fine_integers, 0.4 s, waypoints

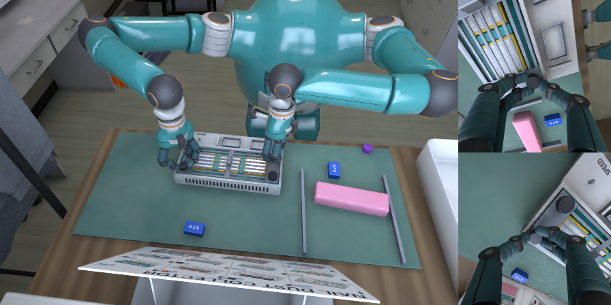R 462 -279 868, 0 0 -100, -63 78 0, 11, tips 0 -15 144, 12 9 144, -12 16 146. L 408 -36 867, 0 1 -100, -91 41 0, 10, tips 0 14 144, 12 -17 146, -12 -8 144. Base. Camera 966 -76 1519, -64 -10 -76, -11 99 -3
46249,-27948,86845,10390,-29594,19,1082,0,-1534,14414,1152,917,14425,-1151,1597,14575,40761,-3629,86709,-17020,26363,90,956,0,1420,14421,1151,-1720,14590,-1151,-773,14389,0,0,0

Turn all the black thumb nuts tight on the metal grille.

46340,-27666,86776,10262,-29700,-14,1884,0,-2014,14366,1151,1410,14405,-1151,2035,14583,40612,-4011,86707,-16863,26511,55,1716,0,1857,14409,1152,-2182,14595,-1152,-1217,14384,-11,-1,1
